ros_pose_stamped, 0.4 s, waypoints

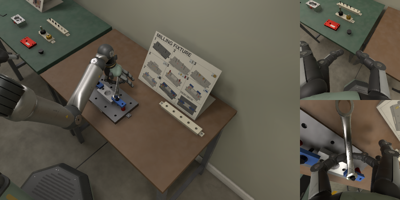R 595 -275 79, 7 -14 -99, 40 -90 16, 11, tips 0 -17 129, 23 78 145, 0 12 132, -23 78 145. L 459 289 175, 75 14 -64, 18 -98 -1, 30, tips 0 24 145, 23 -101 131, 0 -23 146, -23 -100 132. Base. Camera -146 -821 1158, 53 26 -81, 43 -90 0
right_pose: {position: {x: 0.5950, y: -0.2752, z: 0.0793}, orientation: {x: 0.975, y: 0.209, z: 0.020, w: 0.075}}
right_gripper: {position: 0.0108}
right_thumb: {thumb_x: 0.0000, thumb_y: -0.0167, thumb_z: 0.1292}
right_index: {index_x: 0.0230, index_y: 0.0777, index_z: 0.1452}
right_middle: {middle_x: 0.0000, middle_y: 0.0118, middle_z: 0.1320}
right_ring: {ring_x: -0.0230, ring_y: 0.0780, ring_z: 0.1449}
left_pose: {position: {x: 0.4595, y: 0.2893, z: 0.1748}, orientation: {x: -0.903, y: -0.078, z: -0.421, w: 0.043}}
left_gripper: {position: 0.0299}
left_thumb: {thumb_x: 0.0000, thumb_y: 0.0243, thumb_z: 0.1449}
left_index: {index_x: 0.0230, index_y: -0.1009, index_z: 0.1307}
left_middle: {middle_x: 0.0000, middle_y: -0.0233, middle_z: 0.1464}
left_ring: {ring_x: -0.0230, ring_y: -0.0996, ring_z: 0.1319}
base: {forward: 0.0000, left: 0.0000, turn_left: 0.000}

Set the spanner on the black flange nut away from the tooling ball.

right_pose: {position: {x: 0.5887, y: -0.2798, z: 0.0796}, orientation: {x: 0.975, y: 0.209, z: 0.020, w: 0.076}}
right_gripper: {position: 0.0000}
right_thumb: {thumb_x: 0.0000, thumb_y: -0.0093, thumb_z: 0.1257}
right_index: {index_x: 0.0230, index_y: 0.0773, index_z: 0.1454}
right_middle: {middle_x: 0.0000, middle_y: -0.0029, middle_z: 0.1221}
right_ring: {ring_x: -0.0230, ring_y: 0.0780, ring_z: 0.1450}
left_pose: {position: {x: 0.4594, y: 0.2894, z: 0.1749}, orientation: {x: -0.903, y: -0.078, z: -0.421, w: 0.044}}
left_gripper: {position: 0.0300}
left_thumb: {thumb_x: 0.0000, thumb_y: 0.0244, thumb_z: 0.1448}
left_index: {index_x: 0.0230, index_y: -0.1032, index_z: 0.1285}
left_middle: {middle_x: 0.0000, middle_y: -0.0229, middle_z: 0.1463}
left_ring: {ring_x: -0.0230, ring_y: -0.1037, ring_z: 0.1279}
base: {forward: -0.0002, left: -0.0001, turn_left: 0.000}
